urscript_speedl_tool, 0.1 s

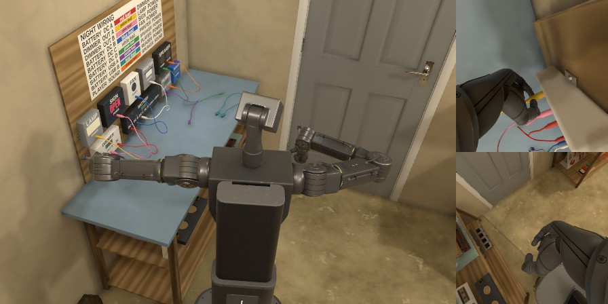R 315 1176 1399, -60 71 38, 79 59 16, 9, tips 14 24 90, 15 55 91, 5 36 62, -8 34 55, -18 33 50. L -532 1282 1465, -1 18 98, 0 -98 18, 1, tips 14 -28 90, 15 -47 92, 6 -37 53, -9 -36 47, -18 -35 43. Base. Camera 2120, 2 64 77, 100 -3 0

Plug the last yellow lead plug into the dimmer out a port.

speedl(in_tool([0.000, 0.000, 0.000, 0.00, 0.00, 0.00]), a=5) # right
rq_move(221) # right
set_thumb([0.000, 0.000, 0.000]) # right
set_index([0.000, 0.000, 0.000]) # right
set_middle([0.000, 0.000, 0.000]) # right
set_ring([0.000, 0.000, 0.000]) # right
set_little([0.000, 0.000, 0.000]) # right
speedl(in_tool([0.000, 0.000, 0.000, 0.00, 0.00, 0.00]), a=5) # left
rq_move(241) # left
set_thumb([0.000, 0.013, -0.003]) # left
set_index([-0.001, -0.011, -0.001]) # left
set_middle([0.000, 0.000, 0.000]) # left
set_ring([0.000, 0.000, 0.000]) # left
set_little([0.000, 0.000, 0.000]) # left
set_base([0.000, 0.000, 0.00])
